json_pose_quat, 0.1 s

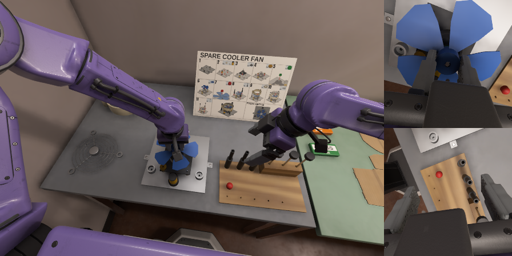R 393 -128 253, 6 37 -93, 99 -16 0, 94. L 431 111 129, 12 2 -99, 17 -99 0, 35. Base. Head 8 54. Camera 123 10 681, 58 8 -81, 13 -99 0
{"right": {"position": [0.393, -0.128, 0.253], "rotation": [0.125, -0.749, -0.635, -0.145], "gripper": 0.094}, "left": {"position": [0.431, 0.111, 0.129], "rotation": [0.005, -0.995, -0.085, -0.060], "gripper": 0.035}, "base": [0.000, 0.000, 0.000], "head": [0.134, 0.942]}

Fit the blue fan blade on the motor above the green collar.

{"left": {"position": [0.430, 0.111, 0.122], "rotation": [0.005, -0.995, -0.084, -0.059], "gripper": 0.027}}
